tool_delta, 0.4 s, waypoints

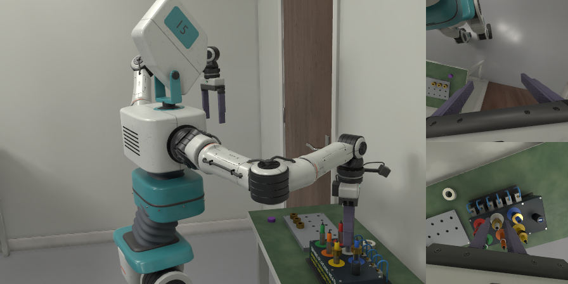R 343 544 1074, -1 100 0, -36 -1 -93, 37. L -12 309 1732, 0 100 0, -46 0 89, 128. Base. Camera 652, -1 23 97, 100 5 0

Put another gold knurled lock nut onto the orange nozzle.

R497496456500500495500 B500500500
